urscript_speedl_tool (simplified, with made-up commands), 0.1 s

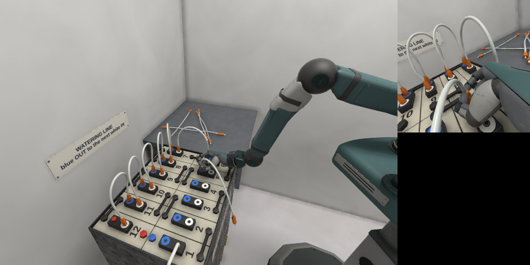R -5 575 612, -81 48 -33, -39 -2 92, 0, tips 19 40 101, 19 57 104, 6 45 63. Base. Camera 1479, 0 54 84, 100 1 0

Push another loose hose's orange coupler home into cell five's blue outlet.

speedl(in_tool([0.000, 0.000, 0.000, 0.00, 0.00, 0.00]), a=5)
rq_move(255)
set_thumb([0.000, 0.000, 0.000])
set_index([0.000, 0.000, 0.000])
set_middle([0.000, 0.000, 0.000])
set_base([0.000, 0.000, 0.00])
